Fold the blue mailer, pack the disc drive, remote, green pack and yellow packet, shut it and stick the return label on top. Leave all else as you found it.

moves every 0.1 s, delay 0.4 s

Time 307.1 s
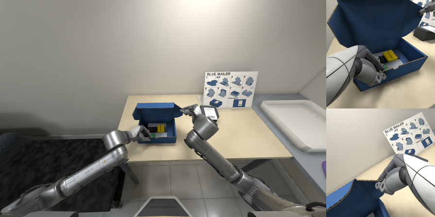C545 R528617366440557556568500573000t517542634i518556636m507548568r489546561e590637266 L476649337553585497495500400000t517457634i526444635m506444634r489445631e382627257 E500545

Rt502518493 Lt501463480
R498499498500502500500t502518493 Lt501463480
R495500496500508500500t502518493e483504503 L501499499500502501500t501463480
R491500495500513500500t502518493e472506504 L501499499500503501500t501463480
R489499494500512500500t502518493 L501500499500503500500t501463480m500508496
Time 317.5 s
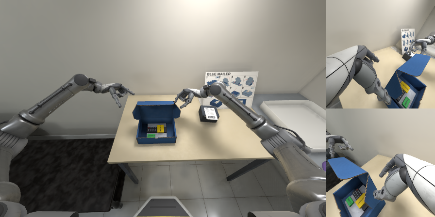C545 R523614378435567465454501589027t514521634i517581636m507547580r489543571e614598299 L443605378567568468458499409073t509510633i516389635m506453580r490457572e364582291 E500545

L502500498t501493501i500505501
L503502497t502490501i500508501
L505503497t502490500i500509500
L505502497499500500500t502491500i500510500
L505502497t502491500i500510500
L505502497t502490500i500510500
L505503497t502490500i500511500
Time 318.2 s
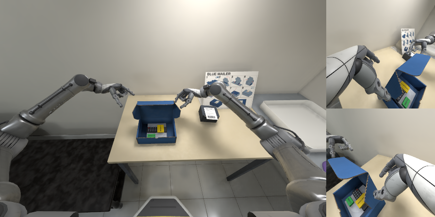C545 R523614378435568465454501589027t514521634i517581636m507547580r489543571e614599299 L444605378567568468458499409066t509505634i516393635m506453580r490457572e364582291 E500545

L505503498500500501500t502490500i500511500
L505502498t502491500i500505500
L505502497t500498500i500504500
L505503497499500500500t500499500i500503500
L504503497t500499500
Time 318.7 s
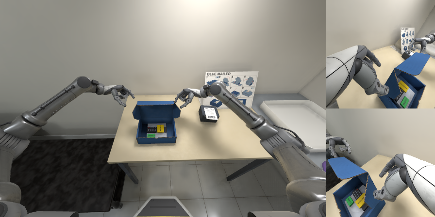C545 R523614378435568465454501589027t514521634i517581636m507547580r489543571e614599299 L446607377567567468458498409040t512488634i516411636m506453580r490457572e364583291 E500545

L504502497t500502500i500501500
L505503497t500496499i500506499r500500499
R499499498 L506504496t500498500i499500500
R498499497499500500500 L507505496
R498499497 L507505496i500498500
